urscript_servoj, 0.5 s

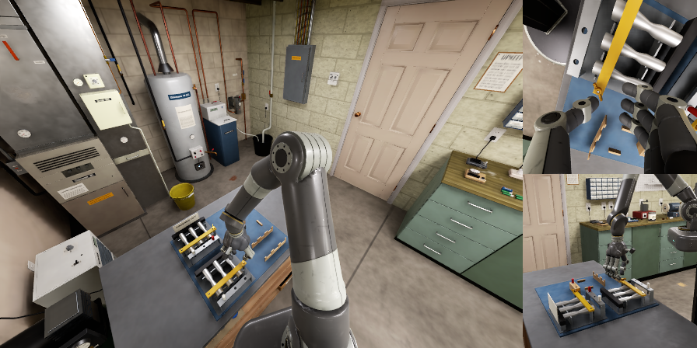R joints 10 34 31 127 -45 33 -7, 460 126 122, 0 0 -100, 66 75 0, 37, tips 0 -31 175, 30 29 178, 0 29 178, -30 30 178. Torso joints 861. Base. Camera 24 134 924, 77 -20 -61, -26 -97 0
servoj([0.1739, 0.5885, 0.5372, 2.2126, -0.7899, 0.5732, -0.1246])
rq_move(192)
set_thumb([0.000, -0.031, 0.175])
set_index([0.030, 0.029, 0.178])
set_middle([0.000, 0.029, 0.178])
set_ring([-0.030, 0.030, 0.178])
set_torso([0.861])
set_base([0.000, 0.000, 0.0000])

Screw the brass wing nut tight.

servoj([0.2915, 0.5860, 0.6432, 2.2903, -0.9224, 0.5661, -0.5858])
rq_move(212)
set_thumb([0.000, -0.028, 0.177])
set_index([0.030, 0.023, 0.178])
set_middle([0.000, 0.024, 0.178])
set_ring([-0.030, 0.024, 0.178])
